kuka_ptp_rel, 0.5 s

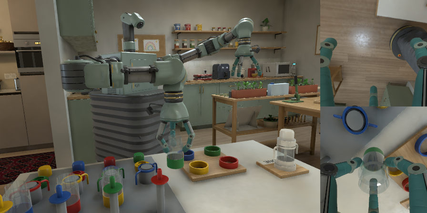R joints 85 52 -88 103 -128 109 125, 492 -291 125, 0 0 -100, 34 94 0, 51, tips 0 -33 146, 29 17 146, -29 16 146. L joints 118 47 -101 81 -119 128 -102, 526 339 336, 0 0 -100, 0 -100 0, 142, tips 0 82 147, 71 -41 147, -71 -41 147. Torso joints 322. Base. Camera 858 -842 373, -60 78 -17, 80 60 -4

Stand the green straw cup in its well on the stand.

R: PTP_REL {A1 1.44, A2 -15.96, A3 -1.01, A4 -2.82, A5 0.44, A6 0.55, A7 -5.89}
R: GRIP(35.5)
L: PTP_REL {A1 0.02, A2 0.05, A3 0.01, A4 0.09, A5 0.00, A6 0.00, A7 0.04}
